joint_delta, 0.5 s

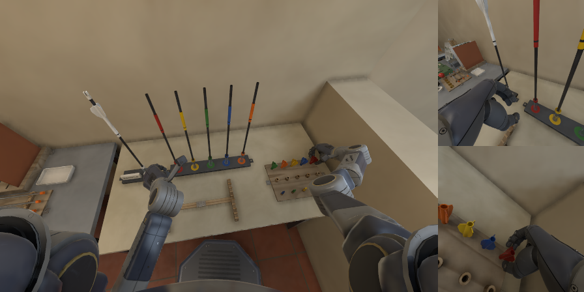R joints 28 48 40 27 8 -55 -75, 577 -481 56, 0 0 -100, 98 19 0, 30, tips 15 24 125, 24 69 126, 6 69 125, -10 40 66, -22 39 60. L joints -1 -20 -19 125 -47 -74 90, 386 213 217, 45 -10 -89, -42 -90 -11, 22, tips 16 -28 125, 24 -66 125, 7 -65 126, -10 -40 66, -21 -39 60. Torso joints 638. Base. Camera 106 2 790, 59 2 -81, 4 -100 0

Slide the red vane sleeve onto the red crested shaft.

R497499500504500499503498t500504500i500497500m500498500r500499500l500500500 L500500500500500500500501t500500500i500499500m499499500r500500500l501500499 B500500500
